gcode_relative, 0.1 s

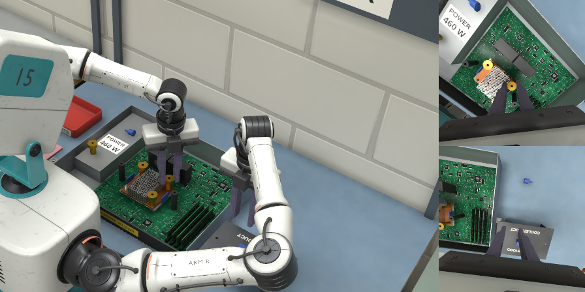R 428 -306 100, 0 0 -100, 3 -100 0, 34. L 455 -68 55, 0 0 -100, 79 -61 0, 24. Base. Camera -529 -819 1265, 64 40 -66, 58 -81 7

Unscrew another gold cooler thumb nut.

T2 G91 G1 X0.0 Y0.0 Z0.0 A-0.1 B0.0 C10.8 S0.0
